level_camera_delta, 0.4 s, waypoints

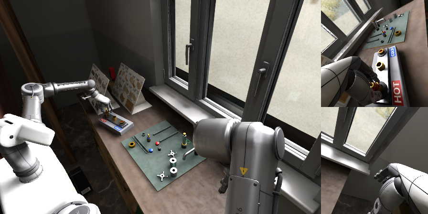R 193 466 308, 0 100 1, 96 0 27, 104, tips 9 -10 133, 25 112 135, 7 113 135, -11 113 131. L -445 825 1142, 0 100 1, -99 0 16, 19, tips 15 -32 135, 25 -67 136, 7 -68 135, -11 -44 64. Base. Camera 1690, -3 57 82, 100 5 0

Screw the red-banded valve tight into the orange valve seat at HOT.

R500500500500500500500 L500501499499542500485t501492498i499504499m500503499r500499499 B500500500
